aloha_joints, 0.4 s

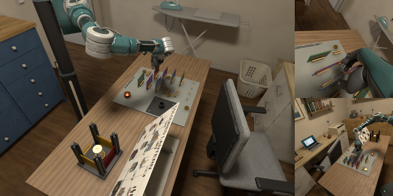R joints 99 91 -115 98 126 -65 -83, 390 -385 177, 0 0 -100, 24 97 0, 25, tips 14 27 124, 24 67 125, 6 66 126, -10 39 66, -21 39 59. Torso joints 822. Base. Camera -30 -1132 769, 32 64 -70, 90 -43 2
[1.725, 1.591, -2.014, 1.714, 2.196, -1.127, -1.449, 0.26, 0.014, 0.027, 0.124, 0.024, 0.067, 0.125, 0.006, 0.066, 0.126, -0.010, 0.039, 0.066, -0.021, 0.039, 0.059, 0.822, 0.000, 0.000, 0.000]

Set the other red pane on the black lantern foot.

[1.625, 1.265, -2.007, 1.568, 2.274, -1.250, -1.798, 0.26, 0.014, 0.027, 0.124, 0.024, 0.067, 0.125, 0.006, 0.066, 0.126, -0.010, 0.039, 0.065, -0.021, 0.039, 0.059, 0.822, 0.000, 0.000, 0.000]
